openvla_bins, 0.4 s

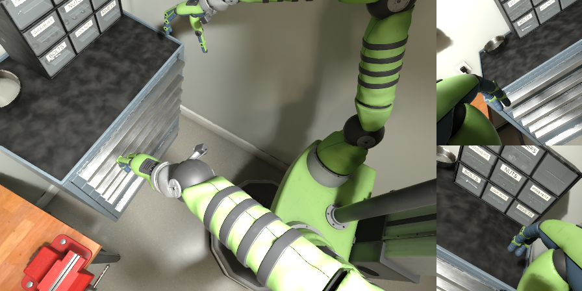R -104 -348 838, -17 40 90, -87 -49 5, 118, tips 15 -28 141, 23 110 144, 6 110 144. L -170 88 657, -17 40 90, 87 49 -5, 118, tips 15 27 141, 23 -110 144, 6 -110 144. Camera 1384, 17 -40 -90

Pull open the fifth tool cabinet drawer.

128 128 128 128 128 128 255 128 128 128 128 128 128 128 128 128 128 128 128 128 128 128 202 182 73 119 130 102 116 128 103 125
